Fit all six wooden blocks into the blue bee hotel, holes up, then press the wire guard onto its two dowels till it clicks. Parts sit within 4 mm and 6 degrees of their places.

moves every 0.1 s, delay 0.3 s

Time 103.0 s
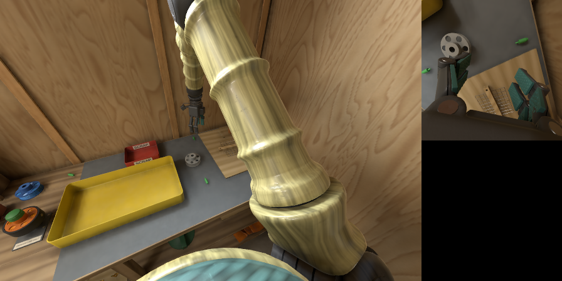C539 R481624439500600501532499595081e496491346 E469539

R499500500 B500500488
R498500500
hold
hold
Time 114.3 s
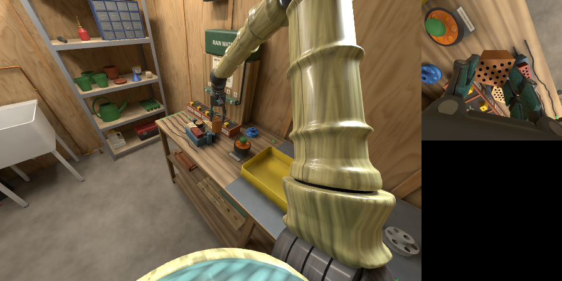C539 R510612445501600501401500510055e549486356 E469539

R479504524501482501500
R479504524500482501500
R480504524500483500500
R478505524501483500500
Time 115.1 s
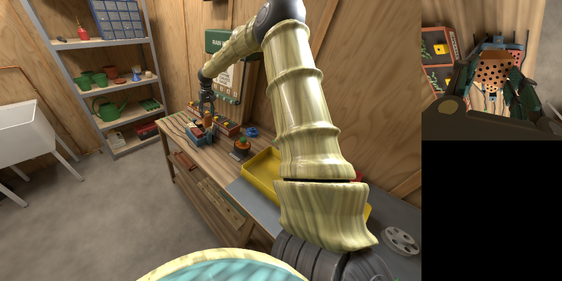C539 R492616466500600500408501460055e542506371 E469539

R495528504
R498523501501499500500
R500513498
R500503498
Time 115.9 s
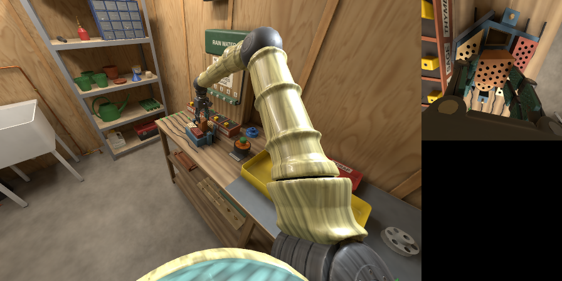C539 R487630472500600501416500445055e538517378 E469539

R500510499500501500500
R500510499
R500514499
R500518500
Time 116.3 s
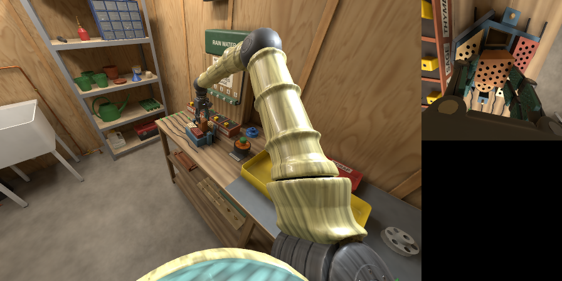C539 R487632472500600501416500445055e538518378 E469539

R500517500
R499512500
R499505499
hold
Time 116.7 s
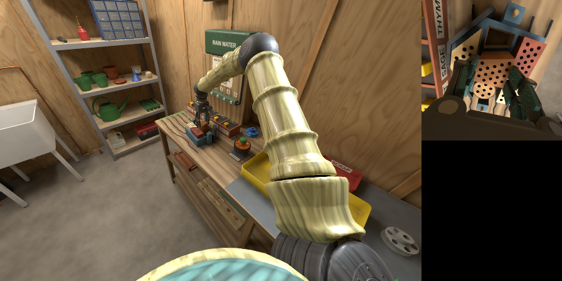C539 R487638472500600501416500446055e537521380 E469539

hold
hold
R500499499500500500510
R500498499
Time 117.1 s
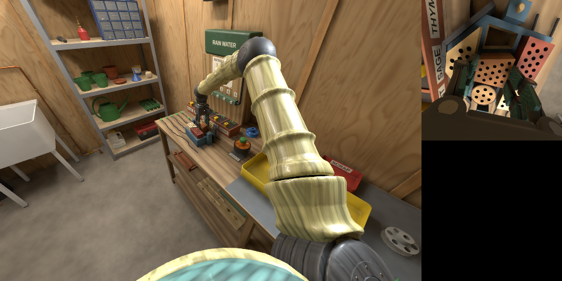C539 R487642472500600501416500446055e537523380 E469539

R500489499
R500479499
R501467498
R503461494500502500516e511478489
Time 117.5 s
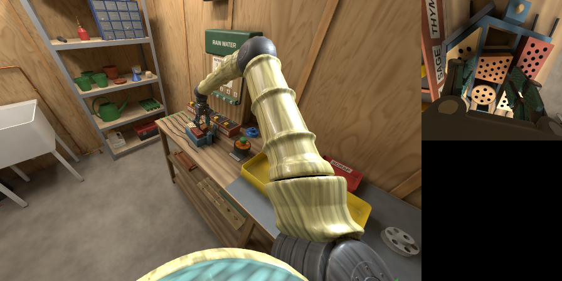C539 R487641472500600501416500446065e537522380 E469539

R512467482500508500500
R521480470500513500500
R526490463499515500500
R527496460499516500500
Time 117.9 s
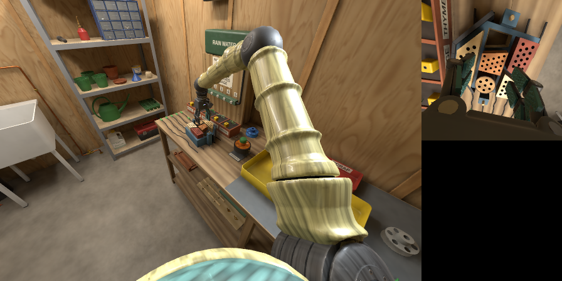C539 R488627470500600501414500449081e542512375 E469539

R528500459499517500500
R529500460499517500500
R527500463499516499500e513476479
R524500467499514499500e511479481
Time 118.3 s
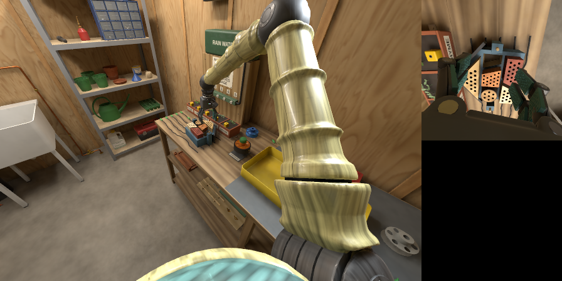C539 R498623457499600501406500467081e547500368 E469539

R519500473499511500500
R514500481499508500500
R506500490
hold
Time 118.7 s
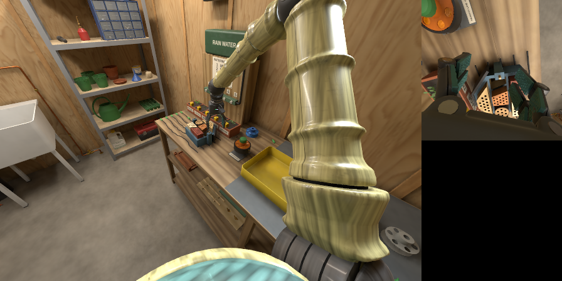C539 R511623440499600501400500492081e554487357 E469539

hold
hold
R501499499
B500500497
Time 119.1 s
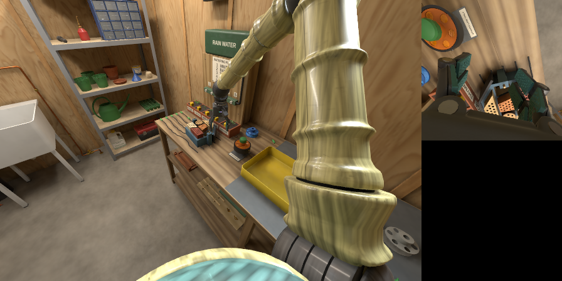C539 R514623436499600500400499497081e555486355 E469539

B500500490
B500500482
B500500475
R501500500 B500500468
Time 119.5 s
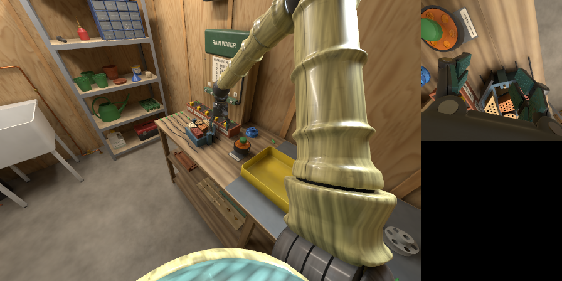C539 R514623436500600500400500497081e556486355 E469539

R501500500 B500500461
B500500454
R501499499 B500500448
B500500442
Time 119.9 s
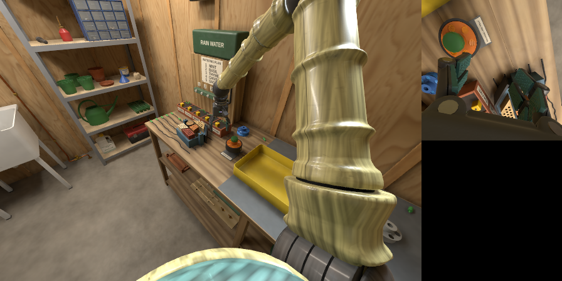C539 R514624436500600500400500497081e557486354 E469539

R501499499500501500500 B500500437
B500500433
B500500428
B500500424
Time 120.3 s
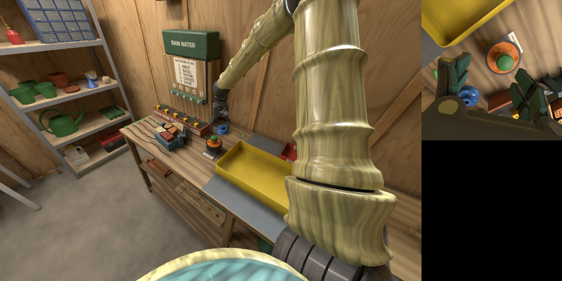C539 R515623436500600500400500497081e558486354 E469539

B500500422
R500499499 B500500420
B500500418
R500499499 B500500416
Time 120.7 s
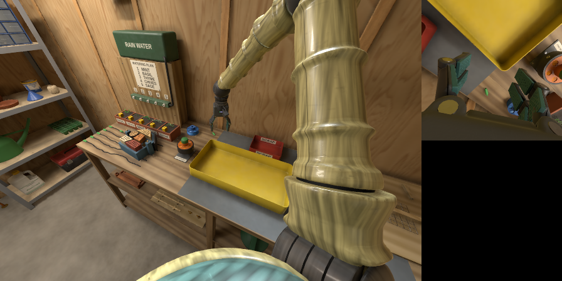C539 R515623436500600500400500498081e559486354 E469539

B500500416
B500500416
B500500417
B500500419
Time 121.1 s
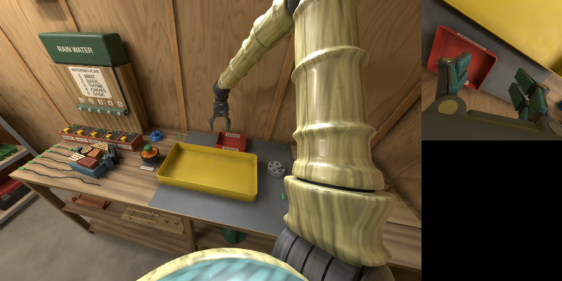C539 R515623436500600500400500498081e559486353 E469539

B500500422
B500500425
B500500428
B500500432
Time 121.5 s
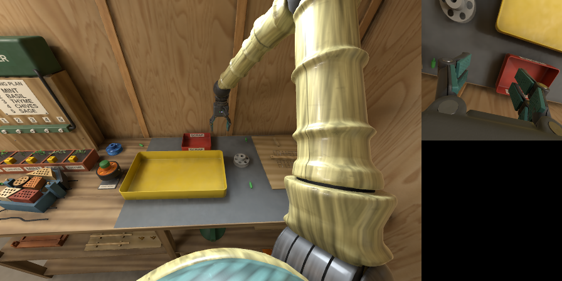C539 R515623436499600500400499498081e559486354 E469539

B500500437
R498500499 B500500443
B500500448
B500500454
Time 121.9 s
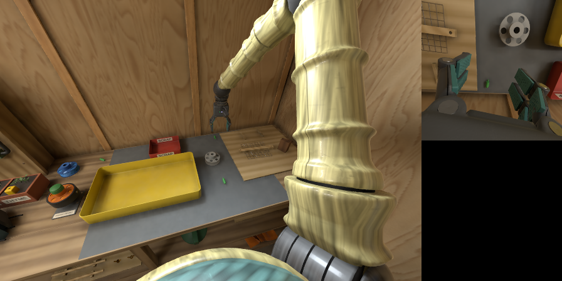C539 R515623436499600500400499498081e558486354 E469539

R499499500 B500500461
B500500468
B500500475
R498500499 B500500482
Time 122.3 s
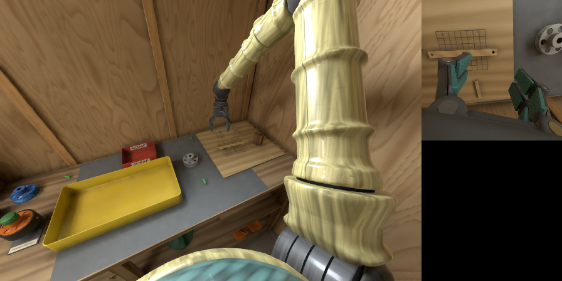C539 R515624436499600500400499498081e555486355 E469539

R497499499 B500500489
hold
hold
hold
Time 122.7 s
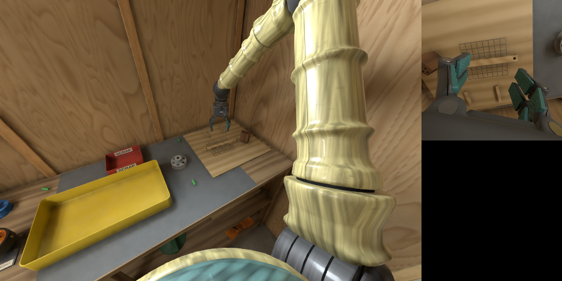C539 R514624436499600500400499498081e555486355 E469539

R500500500
hold
hold
R508500503500503500500
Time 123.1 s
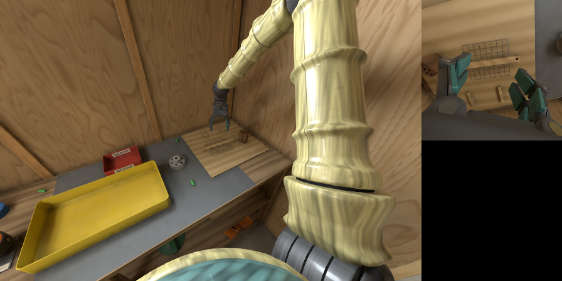C539 R514623436500600500400500498081e554486355 E469539

R518501508500507500500
R529502513500511500500
R538503516500514500500
R543504518500516500500
R546503520500517499500e516509506
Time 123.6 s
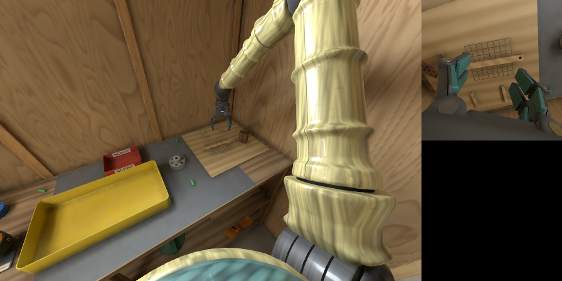C539 R519624439500600500400500505081e557487356 E469539

R547503521500518499500
R546504521500518500500
R541509518500515500500
R534515515500513499500
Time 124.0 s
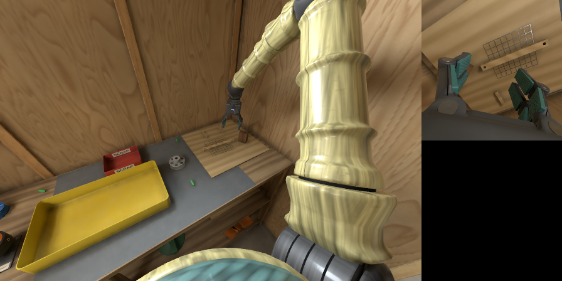C539 R538625447500600500404500529081e564491358 E469539

R521520509501508499500
R508522503501504499500
R502514500
hold
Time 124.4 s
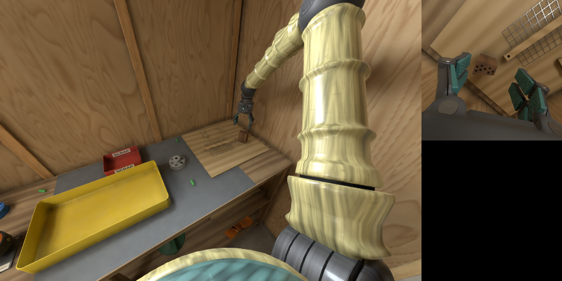C539 R555630455500600499413500549081e567497363 E469539

hold
hold
hold
hold
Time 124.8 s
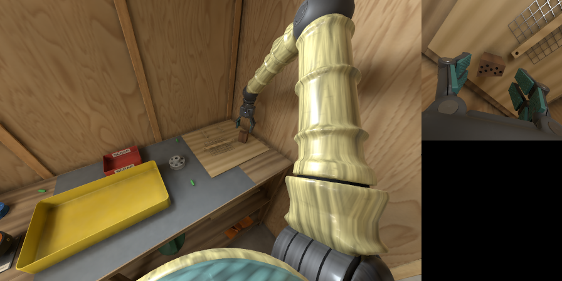C539 R557636455500600500414500551081e567499364 E469539

R500506500
R500513501
R499517501501500499500
R499517500501500499488e500509506
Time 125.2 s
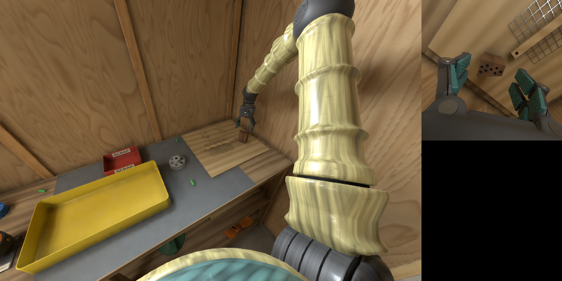C539 R556636455500600500414500551081e567499365 E469539

R499513499e502508505
R500508499
hold
hold
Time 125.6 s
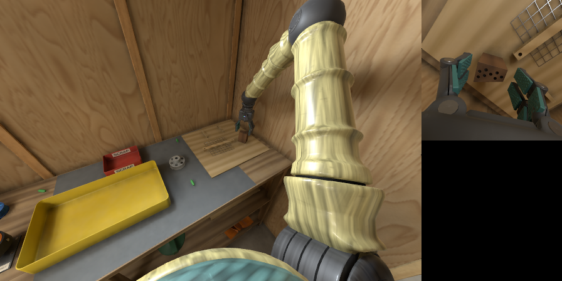C539 R556643455501600501414501551068e566503368 E469539

R500500499500500500481
R500500499
hold
R499500500
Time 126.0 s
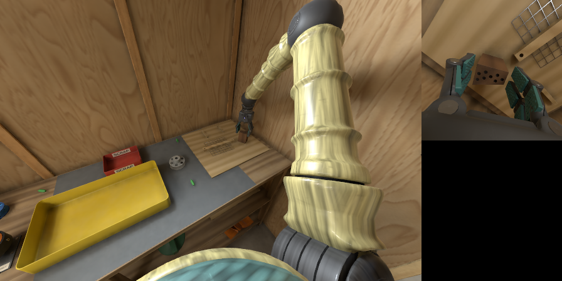C539 R556644456501600501414500551066e566504368 E469539

hold
hold
R500490500
R499478500
R499464499
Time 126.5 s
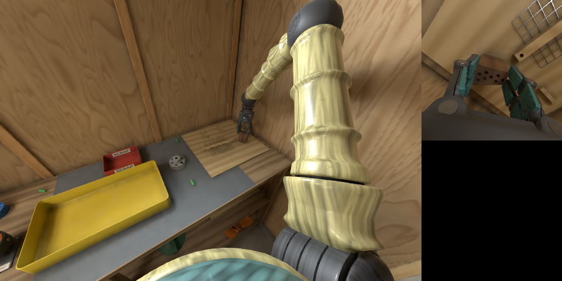C539 R556645456501600501414501551055e566504368 E469539

R498455498
R496451497500498500500
R494452496500497500500
R485457491499493500500e501477480
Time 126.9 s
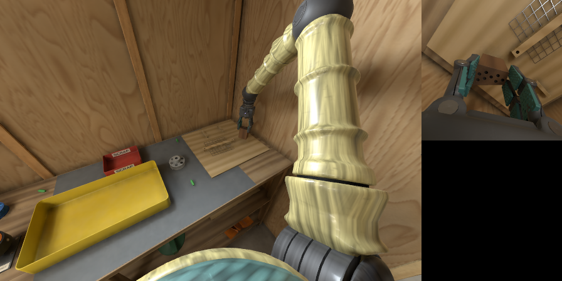C539 R556631455501600501414500551055e566496363 E469539

R476464485499488500500e500479481
R469478481500485500500e497483484
R465491479500483500500e495488489
R464498478500483500500e494491492
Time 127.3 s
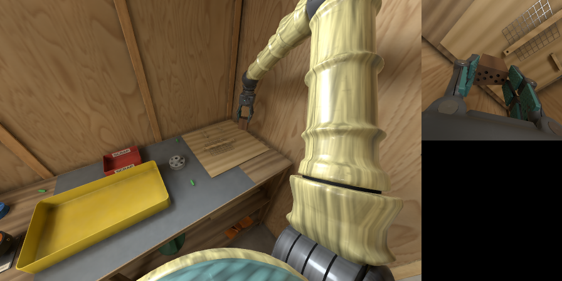C539 R550613452501600501409500541055e567486354 E469539

R465499479500483500500e495493493
R468499480499484500500
R470499482499485500500
R476499486500489501500
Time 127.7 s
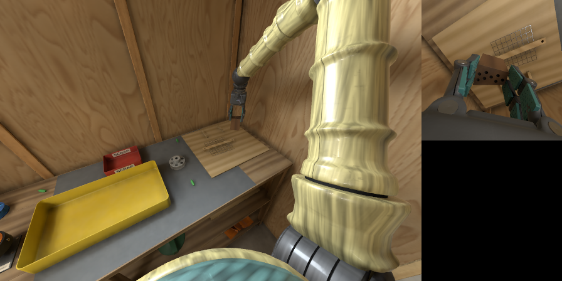C539 R535611443501600501401501517055e564481349 E469539

R483499489500492501500
R492499494
R498500498500499500500
hold
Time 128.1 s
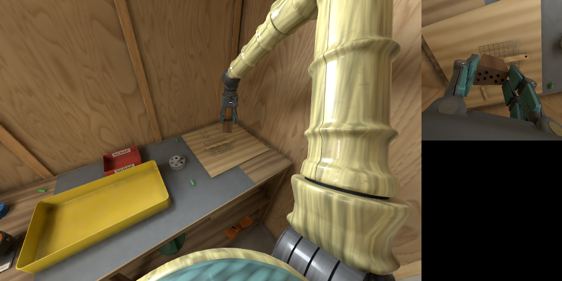C539 R526611437501600501400501500055e562480348 E469539

hold
hold
B500500503
R499499499 B500500510
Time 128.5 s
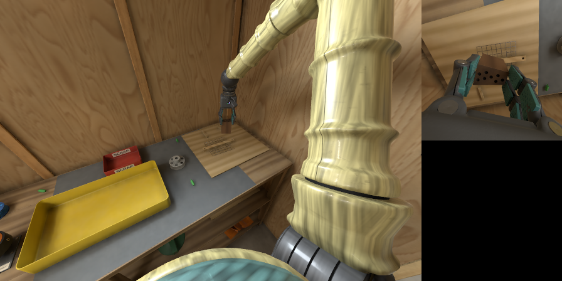C539 R524611436500600501400500498055e562479347 E469539

B500500518
B500500526
R498499500 B500500533
B500500540
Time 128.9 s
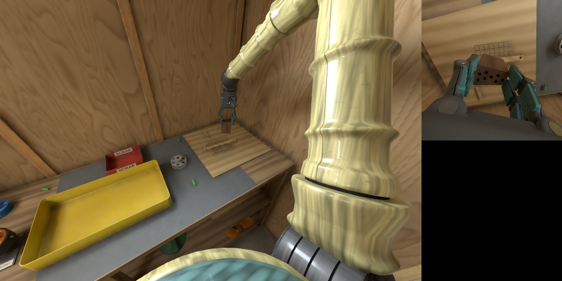C539 R524611436500600501400500498055e562479347 E469539

R498499499 B500500546
R498499499500499500500 B500500552
B500500558
B500500564
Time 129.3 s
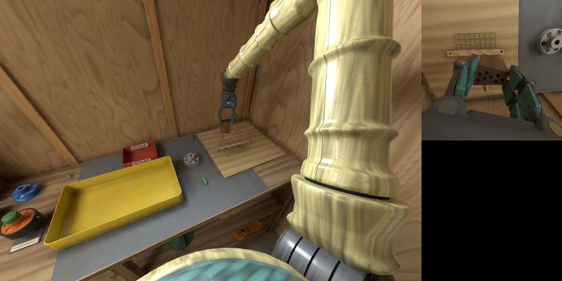C539 R524611436500600501400500498055e564479347 E469539

B500500568
R498499499 B500500572
B500500576
B500500579
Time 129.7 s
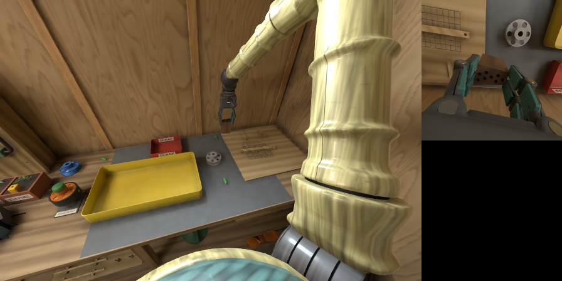C539 R524610436500600501400500497055e565479346 E469539

B500500581
B500500583
R499499499 B500500584
B500500584
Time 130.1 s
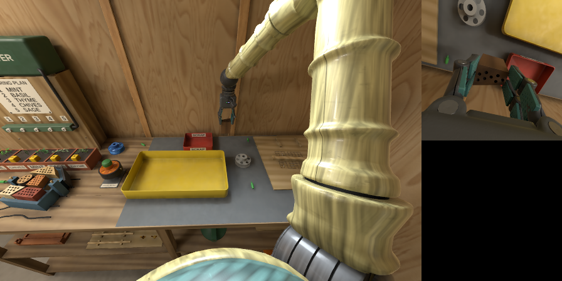C539 R523610436500600501400500497055e561479348 E469539

B500500583
B500500582
B500500580
B500500578
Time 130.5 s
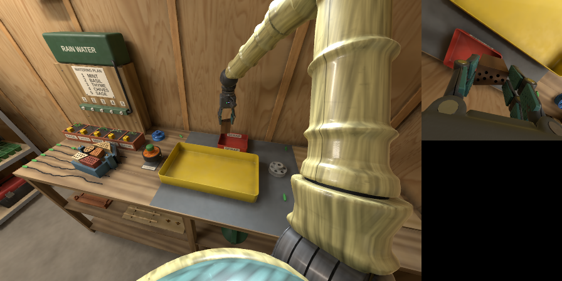C539 R523611436500600501400500497055e561479348 E469539

B500500575
R500499499 B500500571
B500500566
B500500561
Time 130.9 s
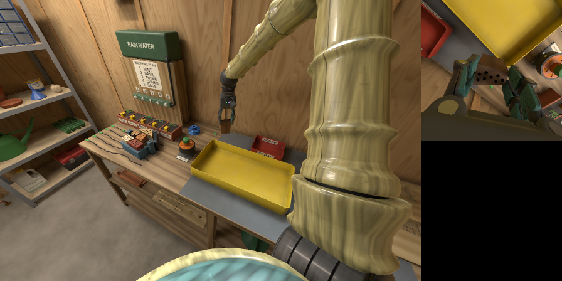C539 R523611436500600501400500497055e561479348 E469539

R501499499 B500500556
B500500550
B500500543
B500500537
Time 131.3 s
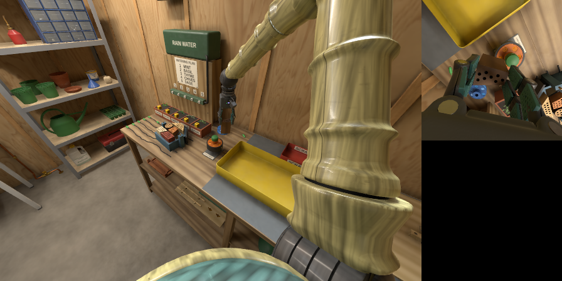C539 R524611436501600501400501497055e561479348 E469539

R501499500 B500500530
B500500523
R501499499 B500500515
R502499499 B500500508
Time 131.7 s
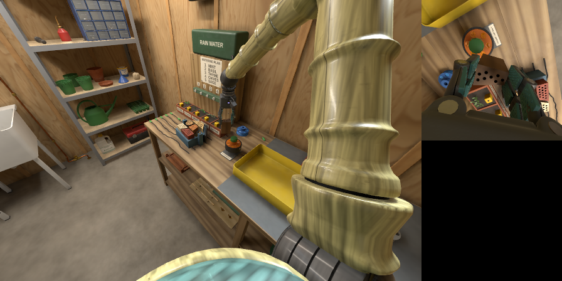C539 R524610436501600501400501497055e562479348 E469539

hold
hold
hold
hold
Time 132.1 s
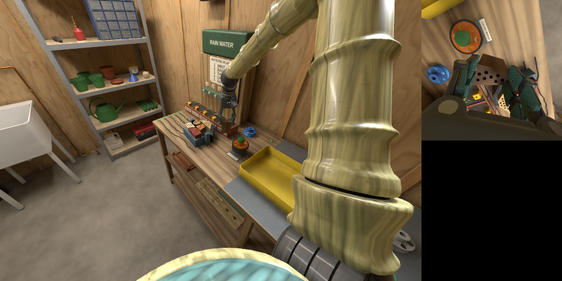C539 R524610436500600501400500497055e562479347 E469539

R493500504500497500500
R486502509500493500500
R478504515500490500500
R472505520500487500500
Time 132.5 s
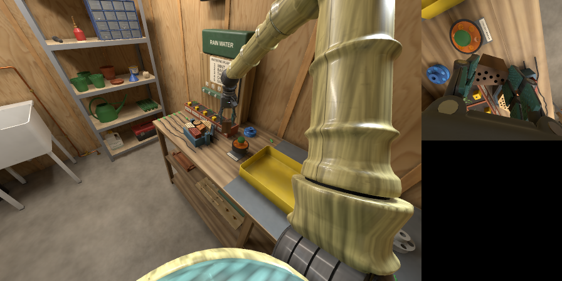C539 R523610437500600501400500496055e562480348 E469539

R469505522501485500500
R468505523501484500500
R467505524501483500500
R466506524501484501500e487524522
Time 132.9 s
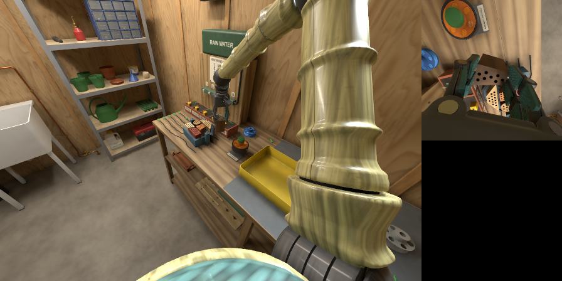C539 R512613445501600501403501477055e556486355 E469539

R468507522501485501500e488524520
R473509519501487500500
R481517513500490500500
R488525508500494500500
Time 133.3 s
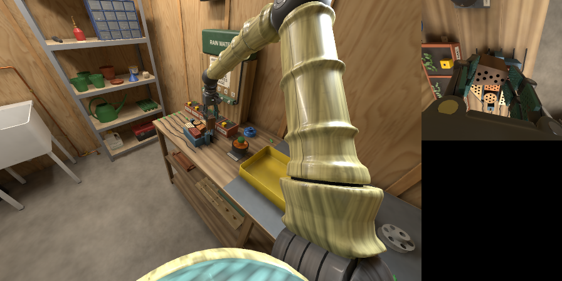C539 R498616455500600501411501454055e550496365 E469539

R495527503501497501500
R498523500
R499512499
hold
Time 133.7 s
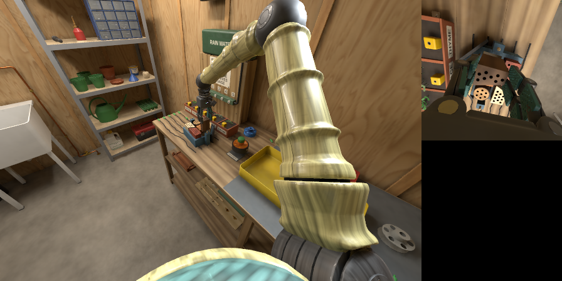C539 R492625459500600501417501445055e545504370 E469539

R501499499
hold
hold
R500504500
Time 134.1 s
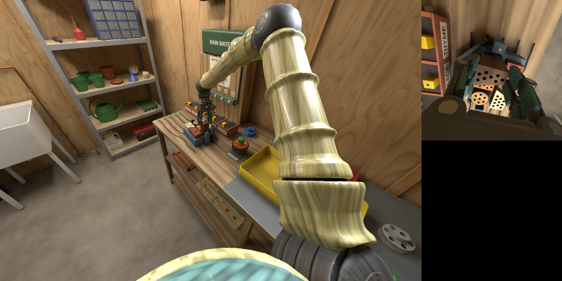C539 R491629459500600501417500445055e544506371 E469539

R500508499
R500510499500501500500
R500510500
R500515500
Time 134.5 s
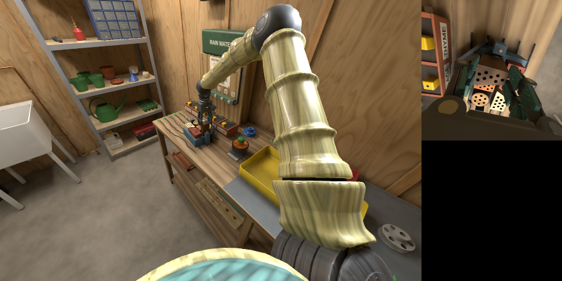C539 R492630459500600501417500445055e545506372 E469539

R500519499
R500518499
R500513499
R500506499
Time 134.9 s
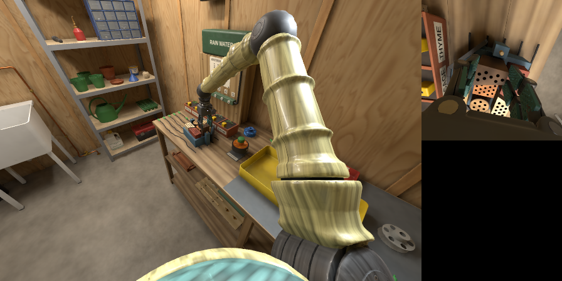C539 R492636459500600501416500445055e543509373 E469539

hold
hold
R500499499500500499510
R500498499
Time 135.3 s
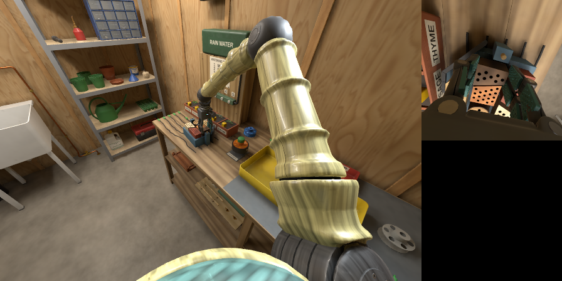C539 R492641459499600501416500445055e542512375 E469539

R500488499500500500500e506496498
R500476499
R502463498500498500500
R503457497500495500483
R505468493500489500500
